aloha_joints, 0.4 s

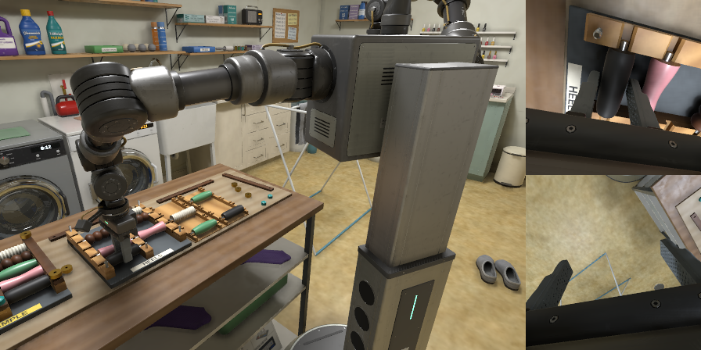R joints 135 33 -90 137 -76 43 -160, 339 -187 453, 0 0 -100, 0 100 0, 110. L joints 91 106 -128 98 -53 -5 17, 167 676 51, 0 0 -100, 89 46 0, 35. Torso joints 834. Base. Camera -610 589 582, 85 -34 -40, -36 -93 1
[1.589, 1.859, -2.240, 1.703, -0.921, -0.085, 0.290, 0.32, 2.359, 0.571, -1.576, 2.388, -1.325, 0.752, -2.799, 1.00, 0.834, 0.000, 0.000, 0.000]

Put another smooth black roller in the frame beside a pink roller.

[1.569, 1.893, -2.138, 1.738, -1.004, -0.089, 0.291, 0.32, 2.360, 0.573, -1.575, 2.390, -1.325, 0.753, -2.798, 1.00, 0.834, 0.000, 0.000, 0.000]
